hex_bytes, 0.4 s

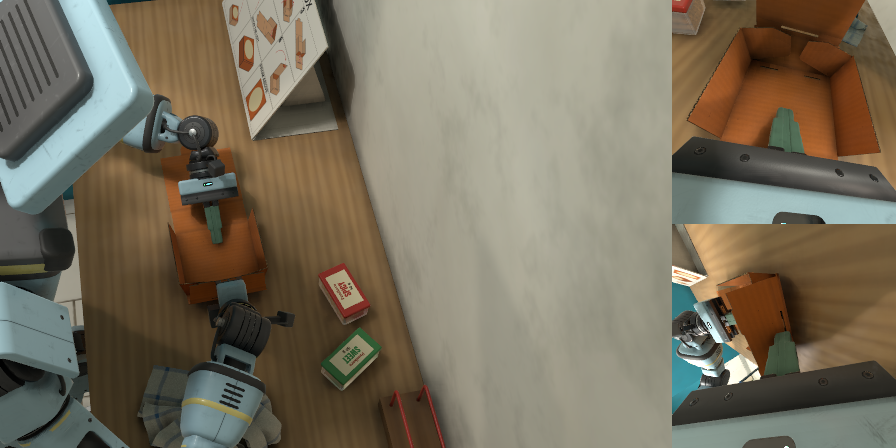R -93 1435 749, -18 72 67, 18 70 -69, 0. L -128 1485 908, 21 56 -80, -97 1 -24, 0. Base. Camera 2281, 6 84 54, 100 -7 0

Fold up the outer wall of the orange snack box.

7F764A94D31F800804FFF800800800800800800FFB800800800
